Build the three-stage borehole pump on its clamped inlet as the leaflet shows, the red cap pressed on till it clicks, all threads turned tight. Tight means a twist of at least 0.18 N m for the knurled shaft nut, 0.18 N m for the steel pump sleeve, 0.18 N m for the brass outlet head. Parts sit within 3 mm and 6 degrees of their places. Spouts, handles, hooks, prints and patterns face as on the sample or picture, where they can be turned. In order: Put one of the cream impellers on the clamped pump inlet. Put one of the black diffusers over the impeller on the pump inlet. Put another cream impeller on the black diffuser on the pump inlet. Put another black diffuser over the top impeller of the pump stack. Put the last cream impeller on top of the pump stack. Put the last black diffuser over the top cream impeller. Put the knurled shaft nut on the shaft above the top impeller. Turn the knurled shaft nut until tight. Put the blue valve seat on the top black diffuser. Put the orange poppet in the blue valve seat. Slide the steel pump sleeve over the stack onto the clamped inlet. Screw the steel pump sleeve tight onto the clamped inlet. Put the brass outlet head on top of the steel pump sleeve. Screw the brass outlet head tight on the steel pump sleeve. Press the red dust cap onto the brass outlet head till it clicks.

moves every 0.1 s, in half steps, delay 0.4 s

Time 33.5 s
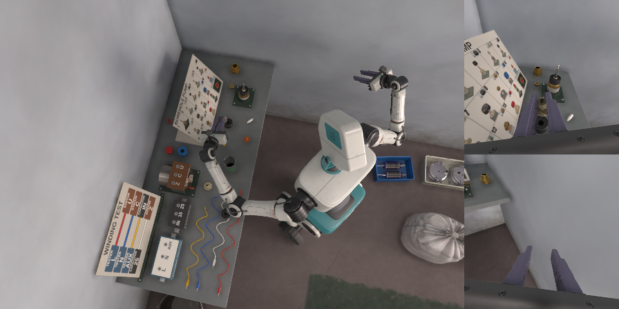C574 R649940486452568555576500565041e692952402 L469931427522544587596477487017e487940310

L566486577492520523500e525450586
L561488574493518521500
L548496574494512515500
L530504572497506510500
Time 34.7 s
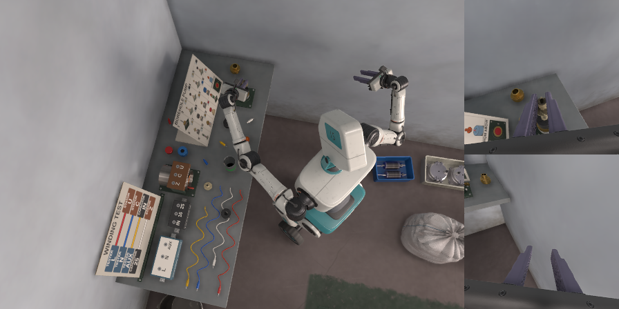C574 R649940486452568555576500565041e692952402 L497929476531562572592500461017e502909359

hold
L500504500500502500500
L500508500497502501500
L500512500497502501500
L500518500
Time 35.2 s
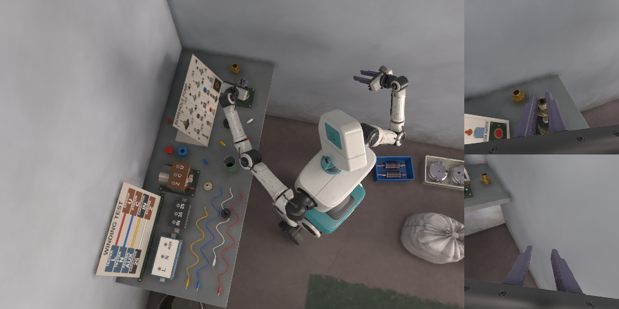C574 R649940486452568555576500565041e692952402 L497929477531561573592500461017e504907361

L499522502
L499522502
L500522500
L500524500
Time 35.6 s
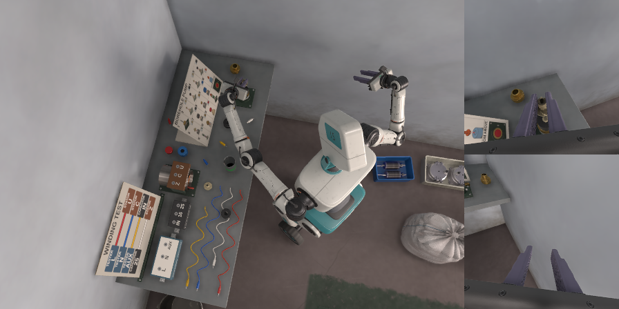C574 R649940486452568555576500565041e692952402 L497930477531562572592500460017e505906362

L500526500
L500532500
L500536500
L502542501
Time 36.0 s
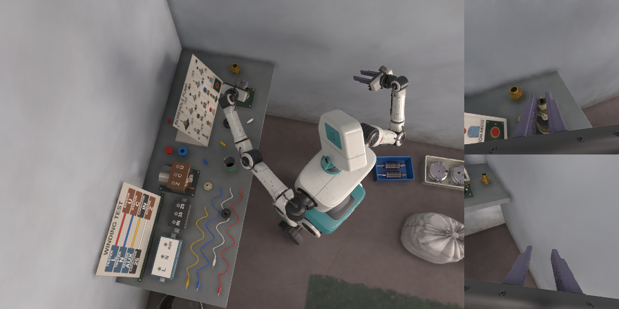C574 R649940486452568555576500565041e692952402 L497935477532562572592500460017e505909361

L502546501
L501542503
L501520503
L502514501
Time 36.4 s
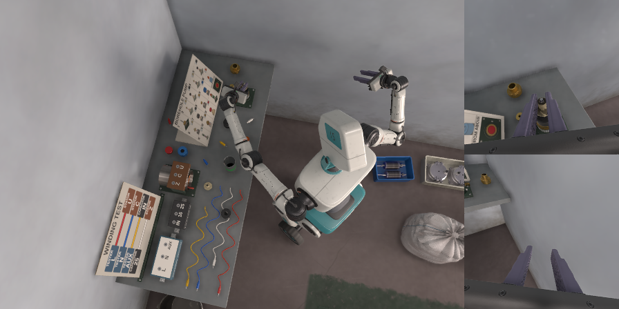C574 R649940486452568555576500565041e692952402 L497941477531562572592500460017e505913361

hold
hold
L501502503
L501496503
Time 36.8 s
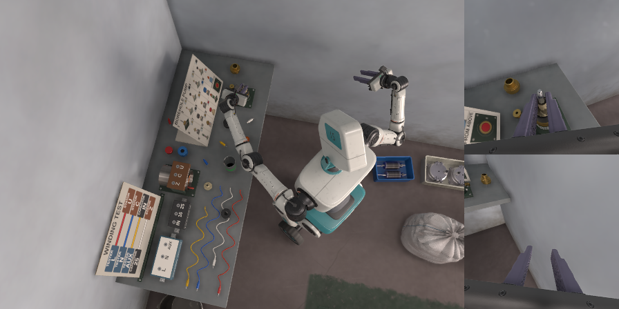C574 R649940486452568555576500565041e692952402 L497948477532562572591500460017e505916360

L501490503
L501484503
hold
hold
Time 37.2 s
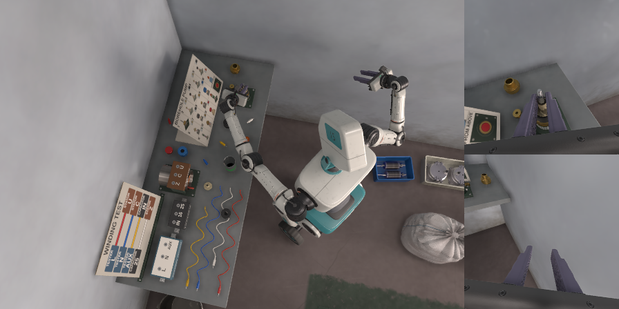C574 R649940486452568555576500565041e692952402 L497948477532562572591500460017e505916360

L501486503
L501488503503502499500
L501498503
L502510504
L501514503500502500500
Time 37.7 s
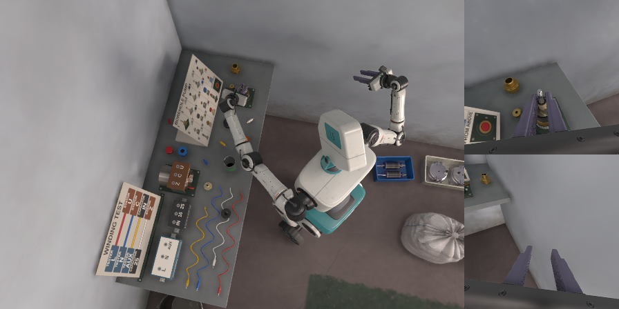C574 R649940486452568555576500565041e692952402 L497948477532563571591500460017e505915361

L501516503500502500500
hold
hold
hold
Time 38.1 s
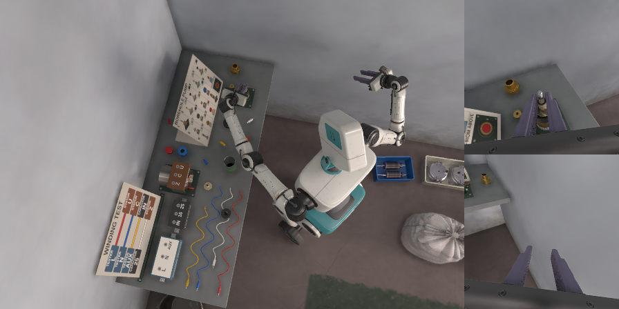C574 R649940486452568556576500565041e692952402 L497947477532562572591500459017e506914361

L502500504
L502494504
L502490504
L502484504
hold
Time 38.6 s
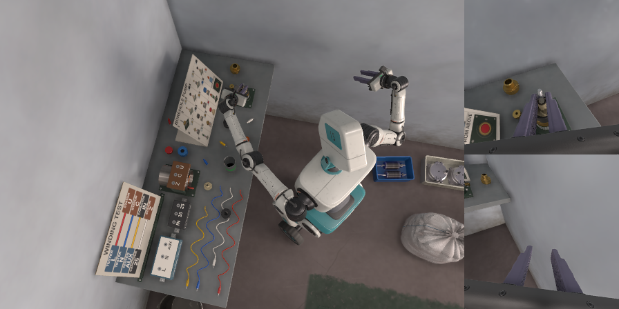C574 R649940486452568555576500565041e692952402 L497948477533562571591500458017e506914361

hold
hold
L502496504497494501500
L500496504494488503500
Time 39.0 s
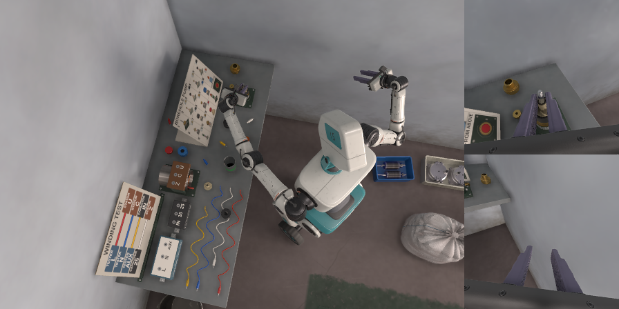C574 R649940486452568555576500565041e692952402 L497947477533562571591500458017e506913361

L500498504488482505500
L498498503481474505500
L498498503478470506500
L496500502478470506500
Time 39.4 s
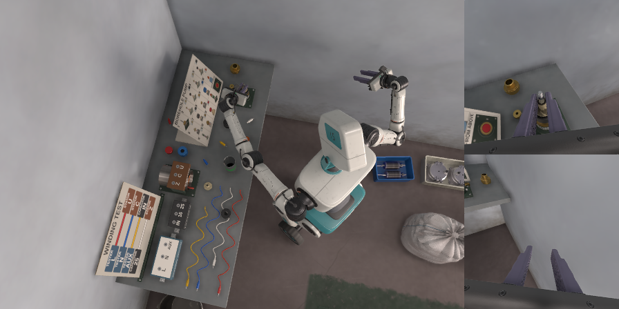C574 R649940486452568555576500565041e692952402 L497947477532563571592499460017e506914361

L497502501479472504500
L497506501482472503500
L497514498487480502500
L498522499493488500500
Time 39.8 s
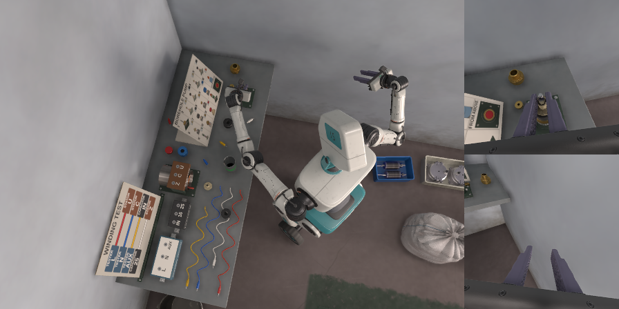C574 R649940486452568555576500565041e692952402 L496947477517573566597499476018e506912362

L499526497
L499528497
L499530497
hold
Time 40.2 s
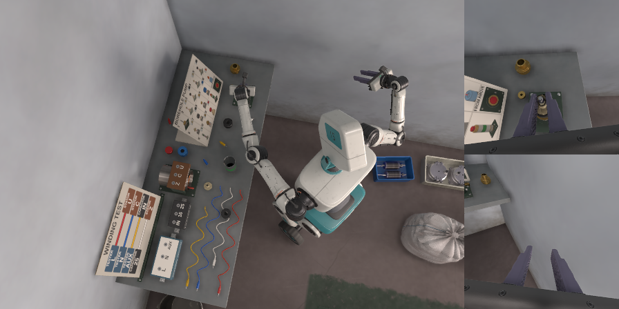C574 R649940486452568555576500565041e692952402 L496947477504581558600500493018e511906366

hold
L499524497
L499518497
L499508497
L499496497
L499490497
L499484497
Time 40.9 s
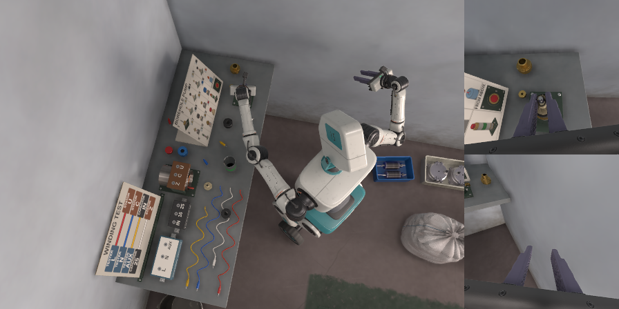C574 R649940486452568556576500565041e692952402 L496948477502581558600500495018e511906366

hold
hold
L500490500500500500510
L500496500
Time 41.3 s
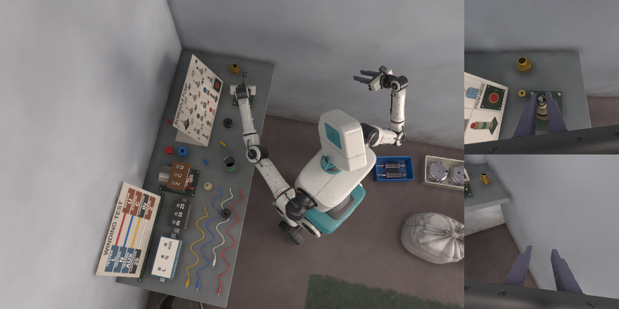C574 R649940486452568555576500565041e692952402 L496948477503582557600500496018e512905367

L500498500
hold
L500502500
L500504500500500500490
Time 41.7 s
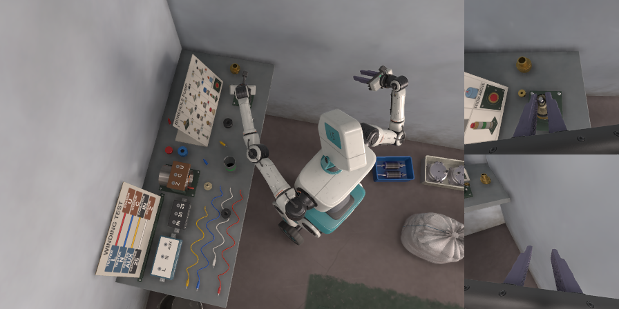C574 R649940486452568555576500565041e692952402 L496948477503583556600500496017e512904367

L500506500
L498508499
L500508500
L500508500
